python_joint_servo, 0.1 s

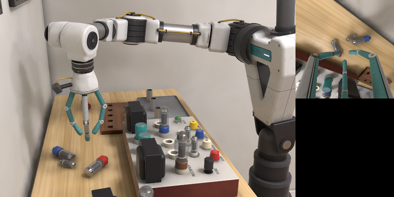R joints 102 18 -89 69 -90 100 -35, 626 -26 114, 0 -11 -99, -8 -99 11, 32, tips 0 -23 200, 20 11 199, -19 11 199. Torso joints 269. Base. Camera 679 944 570, -23 -91 -34, -97 24 -1
arm.servo_j([1.785, 0.308, -1.547, 1.197, -1.572, 1.750, -0.606])
arm.gripper.move(0.032)
arm.move_thumb(0.000, -0.023, 0.200)
arm.move_index(0.020, 0.011, 0.199)
arm.move_middle(-0.019, 0.011, 0.199)
torso.move(0.269)
base.move(0.000, 0.000, 0.000)

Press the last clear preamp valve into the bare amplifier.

arm.servo_j([1.754, 0.236, -1.575, 1.041, -1.613, 1.706, -1.176])
arm.gripper.move(0.033)
arm.move_middle(-0.019, 0.011, 0.200)
